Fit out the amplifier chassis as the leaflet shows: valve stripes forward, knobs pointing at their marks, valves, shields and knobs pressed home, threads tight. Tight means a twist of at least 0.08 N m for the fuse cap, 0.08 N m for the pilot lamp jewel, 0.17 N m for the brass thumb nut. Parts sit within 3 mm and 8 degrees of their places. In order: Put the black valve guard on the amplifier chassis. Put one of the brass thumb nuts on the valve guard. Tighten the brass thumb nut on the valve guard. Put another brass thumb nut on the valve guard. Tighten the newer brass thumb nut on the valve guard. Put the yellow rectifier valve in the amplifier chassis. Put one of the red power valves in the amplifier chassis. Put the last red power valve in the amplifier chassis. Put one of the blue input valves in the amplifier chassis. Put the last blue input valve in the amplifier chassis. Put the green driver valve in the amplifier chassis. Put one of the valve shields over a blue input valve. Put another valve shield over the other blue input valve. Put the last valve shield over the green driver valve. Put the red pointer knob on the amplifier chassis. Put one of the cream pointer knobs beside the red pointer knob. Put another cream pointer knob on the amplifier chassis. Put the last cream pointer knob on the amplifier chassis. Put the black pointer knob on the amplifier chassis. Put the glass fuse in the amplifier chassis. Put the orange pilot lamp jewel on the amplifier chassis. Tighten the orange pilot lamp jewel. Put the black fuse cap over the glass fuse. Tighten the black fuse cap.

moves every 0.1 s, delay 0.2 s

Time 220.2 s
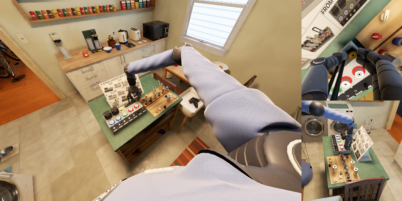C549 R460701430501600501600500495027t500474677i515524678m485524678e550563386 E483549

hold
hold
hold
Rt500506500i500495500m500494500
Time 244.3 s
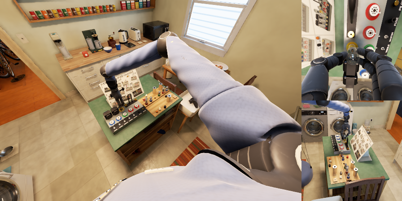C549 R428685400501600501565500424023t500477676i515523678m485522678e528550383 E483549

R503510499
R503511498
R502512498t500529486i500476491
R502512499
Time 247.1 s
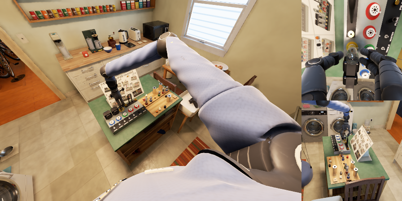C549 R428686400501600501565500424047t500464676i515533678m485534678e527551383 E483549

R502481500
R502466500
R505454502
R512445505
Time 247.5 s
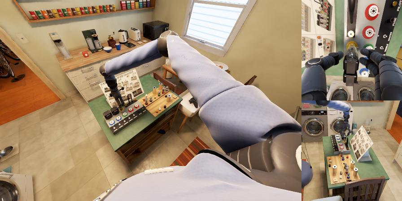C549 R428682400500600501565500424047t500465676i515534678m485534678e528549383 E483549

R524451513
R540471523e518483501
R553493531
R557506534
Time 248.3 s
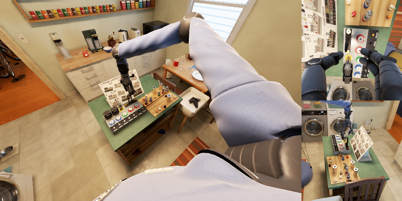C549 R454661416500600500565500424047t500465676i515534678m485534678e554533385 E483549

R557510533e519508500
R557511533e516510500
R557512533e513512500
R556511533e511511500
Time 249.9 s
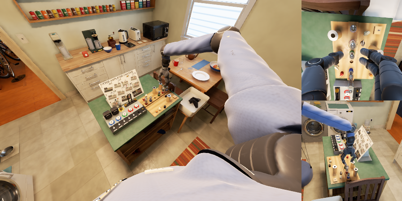C549 R536677468500600500565500424047t500465676i515534678m485534678e595545382 E483549

hold
hold
hold
hold
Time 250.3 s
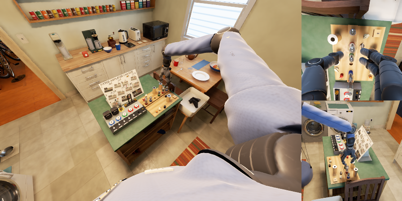C549 R539678469500600501565500424047t500465676i515534678m485534678e596545382 E483549

hold
R502505498
R502511498
R502519498
R502525499
R502528499
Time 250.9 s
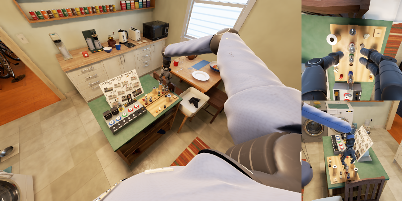C549 R539680469500600501565500424047t500465676i515534678m485534678e595547382 E483549

R501528498
R501523498
R502518498
R502512499
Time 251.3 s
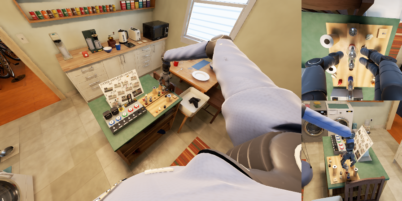C549 R539692469501600500565500424047t500465676i515534678m485534678e593553383 E483549

R502507499
R502504499
hold
hold
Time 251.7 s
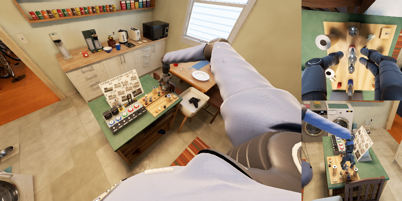C549 R539696469500600500565500424047t500465676i515534678m485534678e592557383 E483549

hold
Rt500504500i500496500m500495500
hold
Rt500504500i500496500m500495500
Rt500504501i500496501m500495500
Rt500504501i500496501m500495500
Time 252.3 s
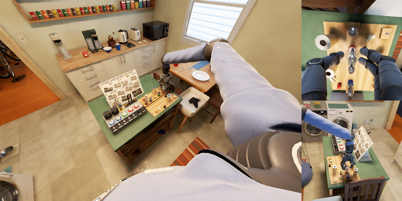C549 R539696469500600501565500424041t500467676i515531678m485531678e592557383 E483549

Rt500505500i500495500m500495500
Rt500501500i500494500m500499500
Rt500502499i500499499
Rt500511497i500493498m500492498
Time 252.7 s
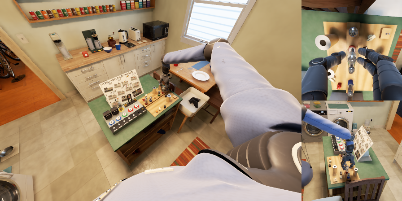C549 R539696469500600501565500424032t500471677i515526678m485526679e592557383 E483549

Rt500519493i500487495m500486495
Rm500485495
Rt500517494i500486496
R502497498
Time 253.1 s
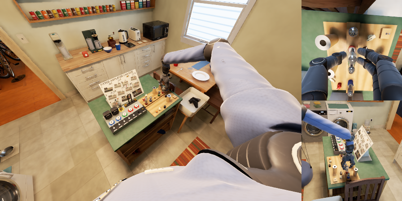C549 R539696469500600501565500424029t500474676i515525678m485525678e592557383 E483549

R502490498
R502478499
R501463499
R500450498t500518493i500486495m500485495
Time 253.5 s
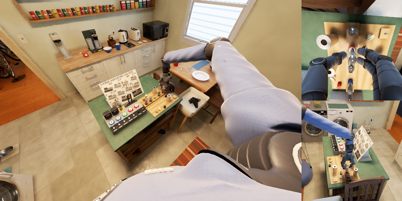C549 R539693469501600501565500424029t500474676i515525678m485525678e593556382 E483549

R499441496
R491443489499499500500t500520492i500484494m500483494
R476453478499497500500t500523491i500482494m500481493
R462469468499495500500t500524491i500481494m500480493e476483505
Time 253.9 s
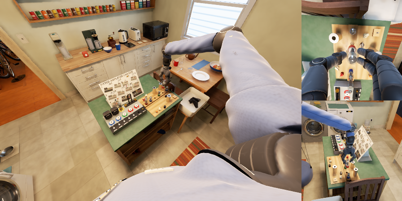C549 R537672468500600502565501424029t500474676i515525678m485525678e598544381 E483549

R454485461499494500500e471490507
R451495458499494500500
R450499457499494500500
R450498457499494500500
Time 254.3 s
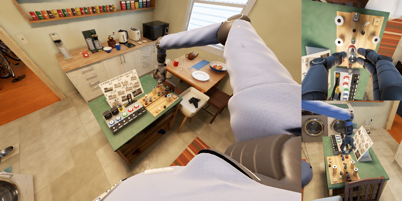C549 R521660455500600502570501429029t500474676i515525678m485525678e598534380 E483549

R450498457499494500500
R451498457499494500500e456502510
R449498457499494501500e455501509
R450498458499494501500e454501508
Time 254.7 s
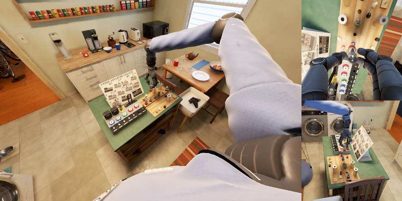C549 R499659437500600502576501435029t500474676i515525678m485525678e591533382 E483549

R451498457499494500500
R450497458499494500500
R450498458500494501500
R452502459500494501500
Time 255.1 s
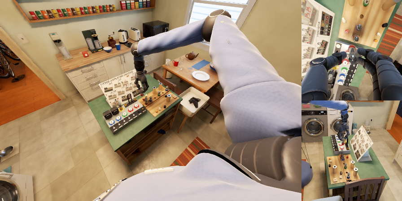C549 R478658419500600501582500442029t500474676i515525678m485525678e579531384 E483549

R453507459499495500500e444510504
R461518466499496500500e446515503
R474530477500497501500e457523502
R488537487500498501500
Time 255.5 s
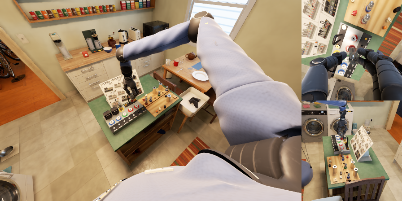C549 R457660403500600501586500449029t500474676i515525678m485525678e562533386 E483549

R498534495
R501525499
R502517498
R501508498
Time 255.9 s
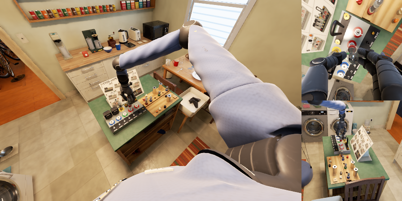C549 R452673398500600501587500451029t500474676i515525678m485525678e554540386 E483549

R501504499
hold
hold
hold
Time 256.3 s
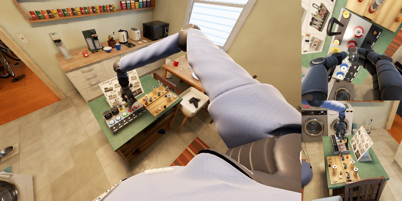C549 R451677398500600501587501451029t500474676i515525678m485525678e553544387 E483549

hold
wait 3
R501501499
R501503499500500499500
R501505499
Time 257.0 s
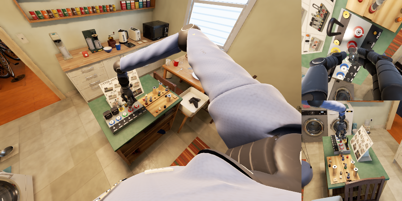C549 R451677398500600501587501451029t500474676i515525678m485525678e553544387 E483549

R501506499501500499500
R502506499501500499500
R502506498
R502505499
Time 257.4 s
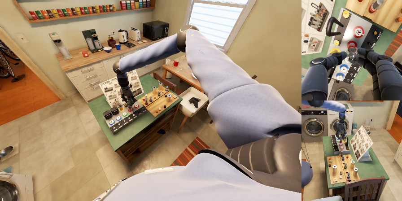C549 R451678398501600501587500451029t500474676i515525678m485525678e551545386 E483549

R501505499
R501505499
R501505499
R502505499
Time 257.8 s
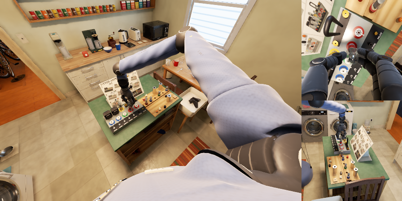C549 R451681398501600501587499451029t500474676i515525678m485525678e550546386 E483549

R502505499
R502505499
hold
hold
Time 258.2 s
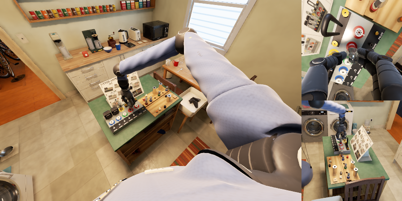C549 R451683398501600501587499451029t500474676i515525678m485525678e550547387 E483549

hold
R501503499
R501507499
R501509499
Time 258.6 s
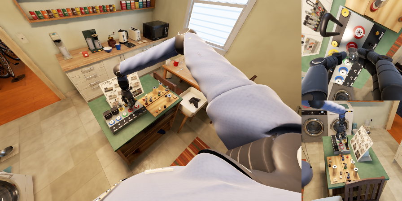C549 R451683398501600501587500451029t500474676i515525678m485525678e550548387 E483549

R502511499
R502512499
R502513499
hold
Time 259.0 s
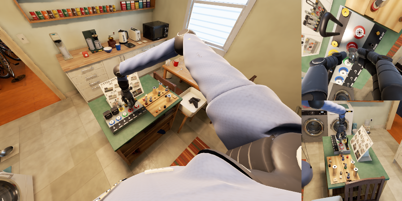C549 R451684399501600502587500451028t500474676i515525678m485525678e549549387 E483549

hold
R503508498
R503504498
R502502498
R502500498
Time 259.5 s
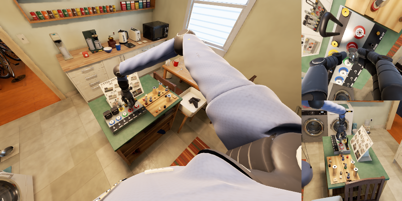C549 R451684399501600501587499451028t500474676i515525678m485525678e549549388 E483549

R502499498
hold
hold
hold
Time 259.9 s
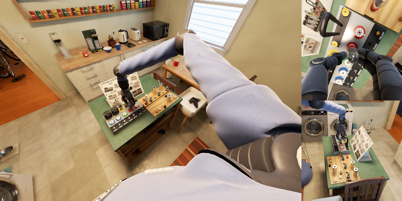C549 R451684398501600501587499451028t500474676i515525678m485525678e550548386 E483549

Rt500518493i500486495m500486495
Rt500506498i500495499m500495499
Rt500499500i500501500m500501500
R502500499t500498500i500502500m500502500
Rt500498500i500503500m500503500
Rt500497500i500504500m500504500
Rt500493500i500507500m500507500
Rt500494500
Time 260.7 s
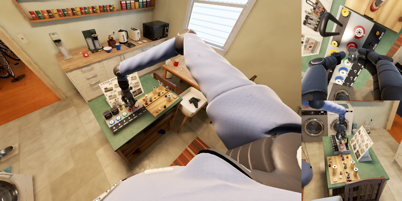C549 R451684398501600501587500451034t500470677i515527678m485527678e550548387 E483549

hold
Rt500499500
R501499499
R501494499
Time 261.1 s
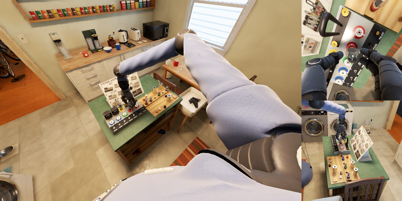C549 R451684398501600501587499451047t500464677i515534678m485534678e550548387 E483549

R503486500
R509473504
R518466510
R534473522
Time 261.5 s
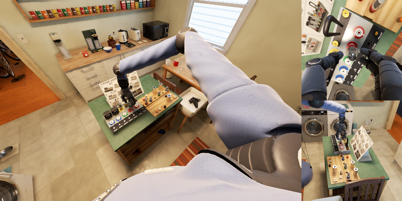C549 R452680398501600502587500451047t500464677i515534678m485534678e551547386 E483549

R548488532
R555499536499499501500e529498499
R555505536
R549506533
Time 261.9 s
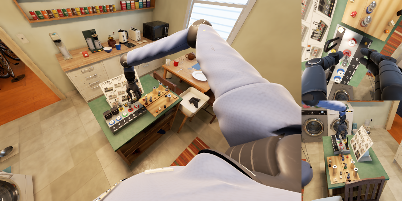C549 R466670409501600501587500451047t500464677i515534678m485534678e564539387 E483549

R542507528500500500500
R532509520
R524512515
R514512507
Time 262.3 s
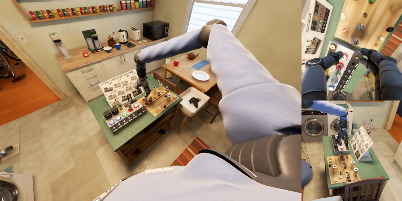C549 R485673422500600500588500452048t500464677i515534678m485534678e579539385 E483549

R507511502
R502507499
hold
hold
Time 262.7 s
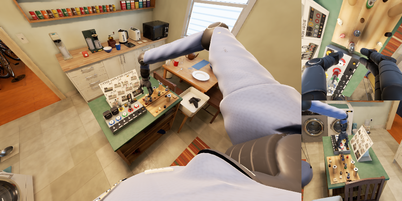C549 R490677425500600501588500452048t500464677i515534678m485534678e583542384 E483549

R502500499
hold
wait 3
R501505499
R501510499
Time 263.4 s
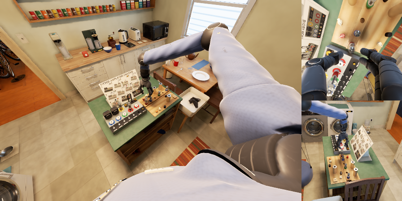C549 R490677425500600501588500452048t500464677i515534678m485534678e582542385 E483549

R501519499
R501526499500499500500
R501529499
R501527499
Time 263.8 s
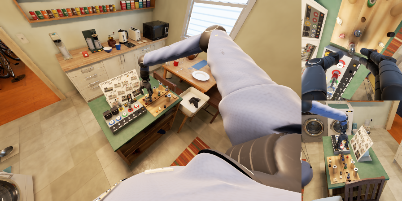C549 R489683425500600501588500452048t500464677i515534678m485534678e581544385 E483549

R501522498
R501518498
R501511500
R502508499
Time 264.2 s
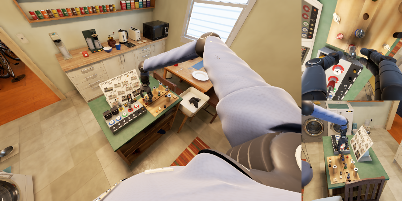C549 R489693425501600500588500452048t500464677i515534678m485534678e579551385 E483549

hold
hold
hold
hold
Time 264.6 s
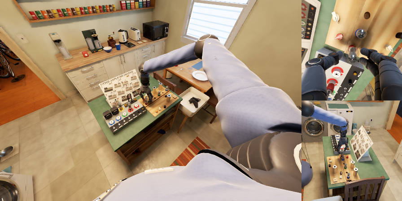C549 R489696425500600501588500452048t500464677i515534678m485534678e578554386 E483549

Rt500504500i500495500m500496500
Rt500505500m500495500
Rt500505500i500495500m500495500
Rt500505500i500495500m500495500
Rt500505500i500495500m500495500
Rt500505500i500495500m500495500
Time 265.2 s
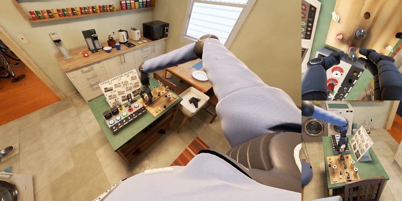C549 R489696425500600501588500452039t500468677i515529678m485530678e578554386 E483549

Rt500501500i500499500m500495500
Rt500505498i500496498m500497499
Rt500514495i500489496m500491497
Rt500523491i500483494m500484494
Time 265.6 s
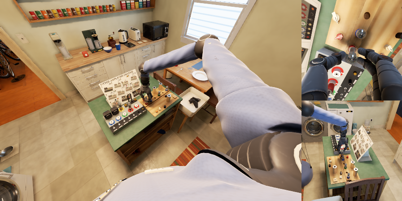C549 R489695425500600501588500452032t500472677i515526679m485525678e578554386 E483549

Rt500524491i500482494m500482494
R502494499t500523491i500481494
R501486499m500482494
R500472498500502500500
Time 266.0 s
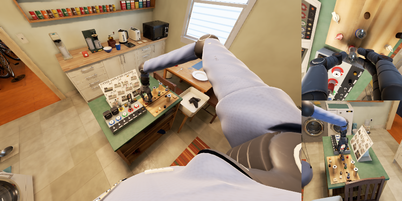C549 R489696425500600501588500452028t500474676i515525678m485525678e578554385 E483549

R496462496500506500500
R485457490500517500500
R474462482499529500500
R467475478499535500500e467503504
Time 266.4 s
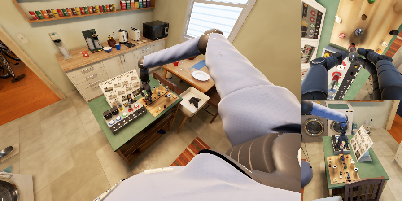C549 R488683424500600501585501447028t500474676i515525678m485525678e581548385 E483549

R465487478500537500500e463508505
R469495479500533500500
R474497482500529500500
R481506484499523500500
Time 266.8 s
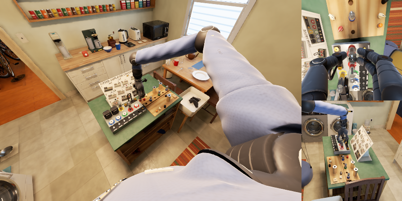C549 R474673416500600501549501413028t500474676i515525678m485524678e576546386 E483549

R486506490500517500500
R492508494500509500500
R498509496
hold
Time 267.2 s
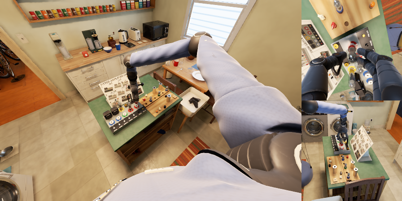C549 R465675410500600501520501402028t500474676i515525678m485524678e569551387 E483549

R502502499500500501500
hold
hold
hold
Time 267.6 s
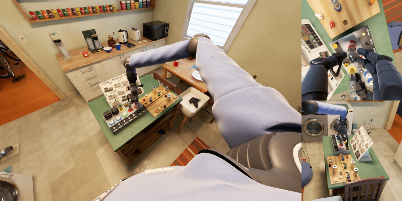C549 R465677410500600501519501402028t500474676i515525678m485524678e568553387 E483549

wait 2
R502501499
R502503499499501499500
R502505499
R501506499499500499500
R501506500
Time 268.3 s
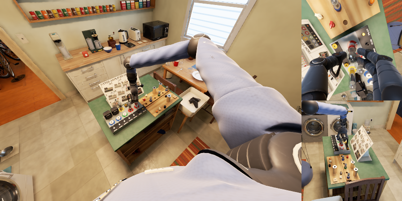C549 R465677410500600500519500402028t500474676i515525678m485524678e568553387 E483549

R501506500
R502506499m500481493
R502505498
R501505498
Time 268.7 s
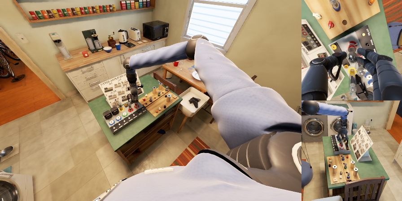C549 R465679410501600499519499402028t500474676i515525678m485524678e567555387 E483549

R501505499
R501506499
R501505499
R501504499
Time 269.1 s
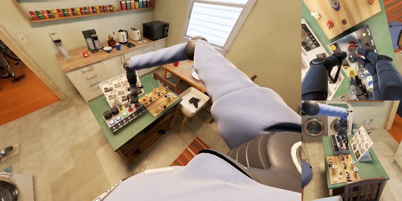C549 R465682410501600499519499402028t500474676i515525678m485524678e566556387 E483549

hold
hold
R502500499
hold
